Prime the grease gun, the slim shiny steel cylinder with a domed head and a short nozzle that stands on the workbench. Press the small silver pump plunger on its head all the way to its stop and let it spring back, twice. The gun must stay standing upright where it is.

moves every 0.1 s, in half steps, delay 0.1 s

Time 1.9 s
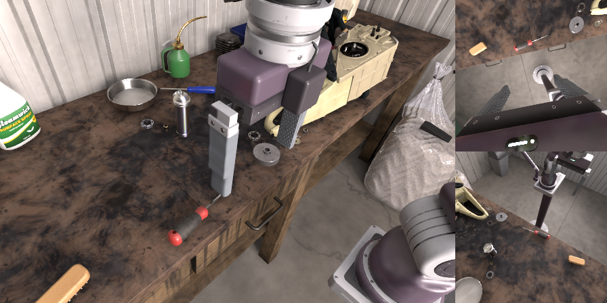C545 R513567314500600500572500570110e573496298

hold
R496502511500506503500
R491504527499518506500
R483506549499528506500
R476508570499532508500
R470510588500534510500
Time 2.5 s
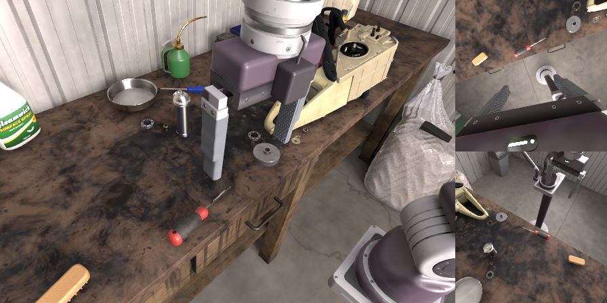C545 R510567321497600499581503559110e572496299

R468514602500536510500
R464516610500538510500
R464518610500536510500
R464520610500536510500
R464522610500536510500
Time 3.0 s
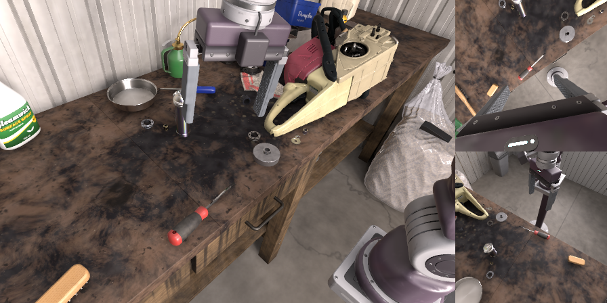C545 R501572349488599500595511528110e555499307

R466522608500536510500
R464524610503538510500
R464526610503538510500
R464528610500536510500
R465530607500536510500
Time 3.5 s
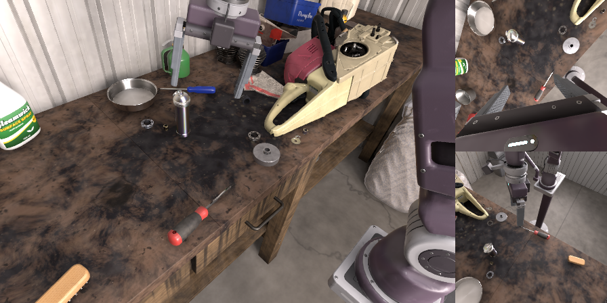C545 R494578374482598505598518499110e543505318

R463532605501536512500
R466534598501536512500
R470534588501536512500
R472532571500536510500
R476528557500536510500
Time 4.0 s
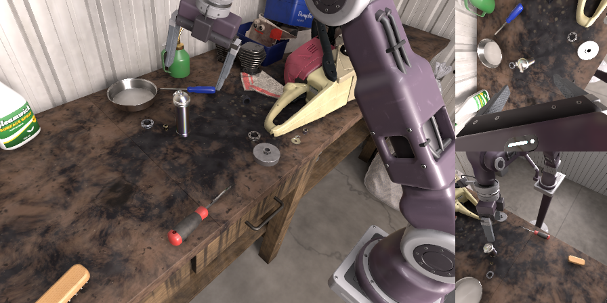C545 R485587400476596511590527466110e531521338

R483522539502528509500
R487516526501522507500
R491510515501512504500
hold
hold
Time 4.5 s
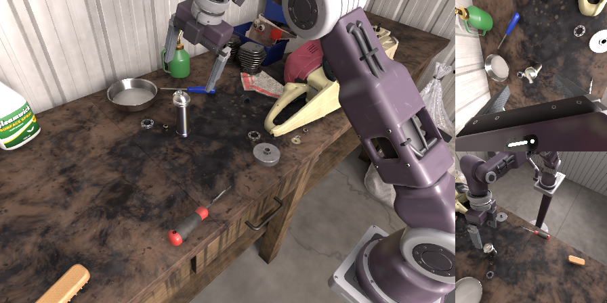C545 R482591406473595515582531452110e528524340

hold
hold
R495518504500502500460
R491540507500502500460
R484560512500502500460
R481570515
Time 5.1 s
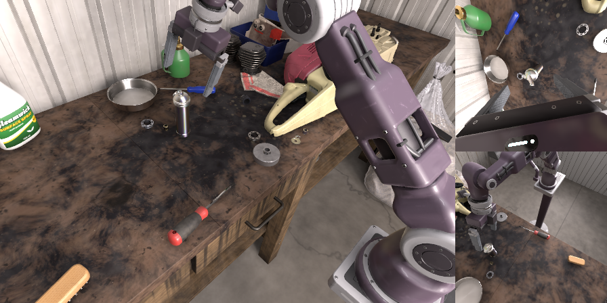C545 R481597407474595516582531451096e526527342

R481570515500500500467
R484564512500500500500
R487548510
R491534507
R495516504
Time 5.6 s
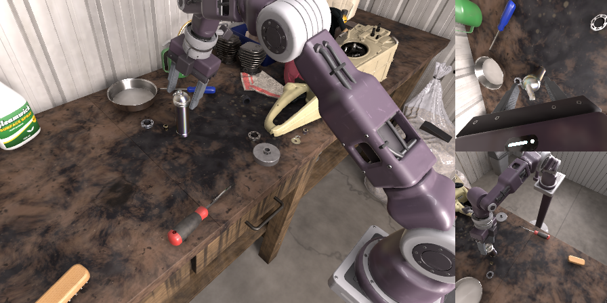C545 R477612410474595516582531451063e522535346

hold
hold
hold
R500500500500500500473
hold
hold
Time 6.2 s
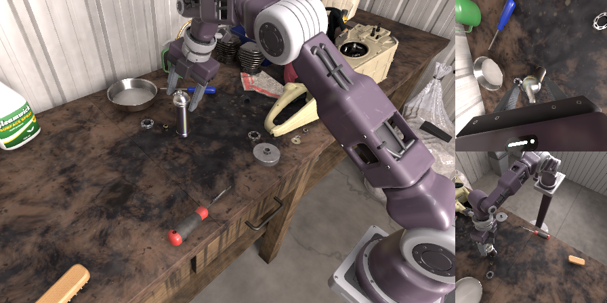C545 R477613410474595516582531451055e522536346

hold
R500498500
hold
R500498500500500500518
hold
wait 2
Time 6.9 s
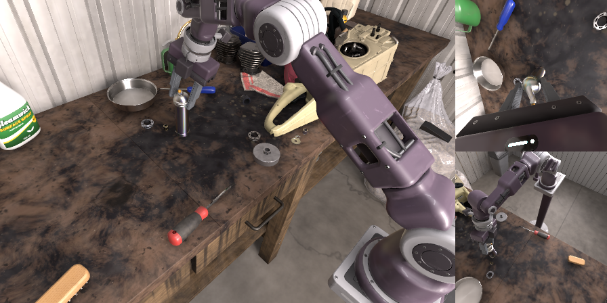C545 R477613410474595516582531451055e522536346

hold
hold
R498500501
R497500502
R495500504500500500472
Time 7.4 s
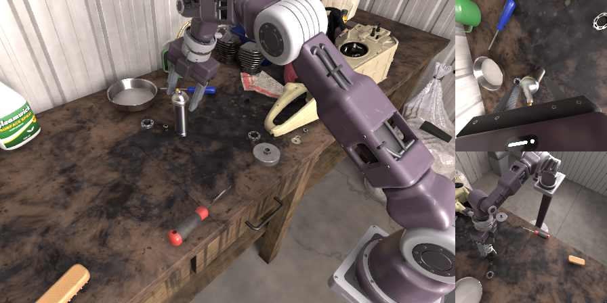C545 R477612411474595516582531451063e522536346

hold
hold
hold
hold
hold
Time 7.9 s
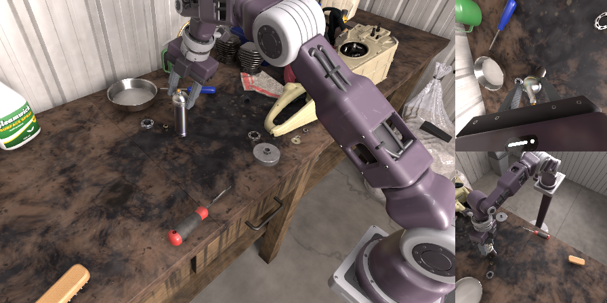C545 R476613411474595516582531451046e522537347

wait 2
R500500500500500500540
R500500500500500500540
R500500500500500500540
R500500500501500502540
R500500500500500500540
R499500498500500500531
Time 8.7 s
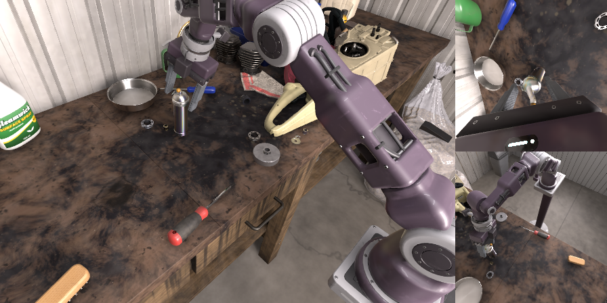C545 R476613411473595516582531451085e522537346

hold
R502500499
hold
hold
R502490499
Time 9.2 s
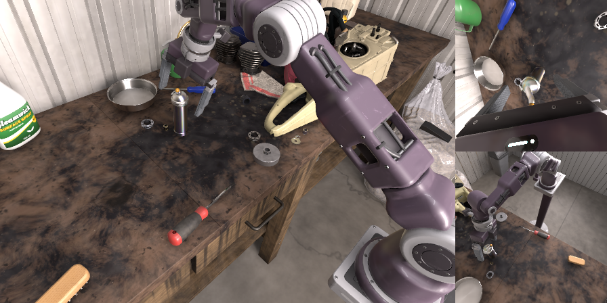C545 R476613411474595516582531451110e522536346

R506472495
R514448492
R521426488
R524412486
R526408485
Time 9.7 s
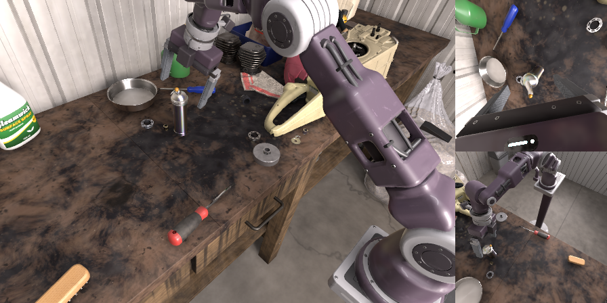C545 R479601409473595516582531451110e526529343

R524416486
R520434490
R512458493
hold
hold
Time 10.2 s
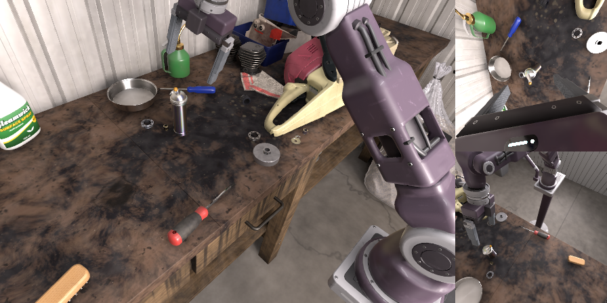C545 R484584406473595516582531451110e530523340

hold
hold
hold
hold
hold
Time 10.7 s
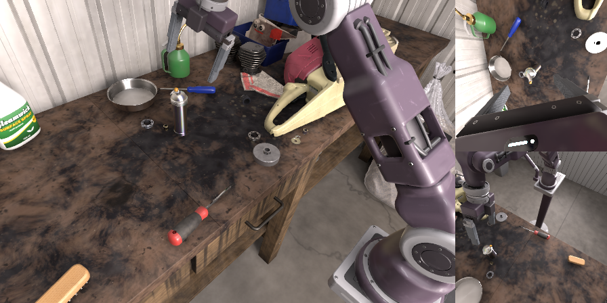C545 R484584406474595516582531451110e530523340

hold
hold
hold
hold
hold
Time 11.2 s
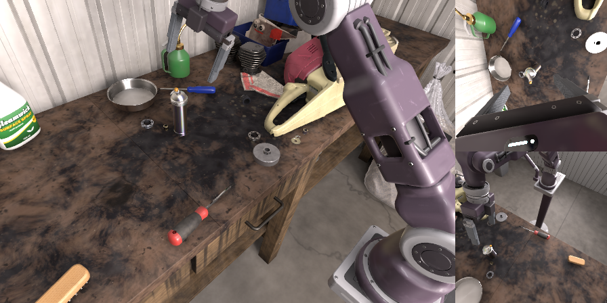C545 R484584406474595516582531451110e530523340

hold
hold
hold
hold
hold
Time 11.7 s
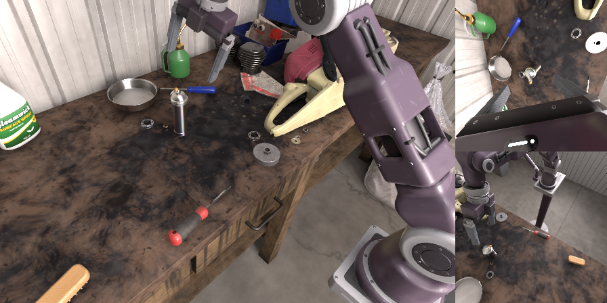C545 R484584406474595516582531451110e530523340

done
